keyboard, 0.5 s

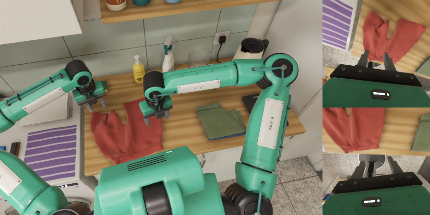R -30 745 451, 1 100 0, 92 -1 40, 70. L -283 757 523, 3 100 3, 91 -4 40, 45. Base. Camera 1871, -1 83 56, 100 2 0

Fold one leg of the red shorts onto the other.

L> a42 f58 w18 i11 q1 l12
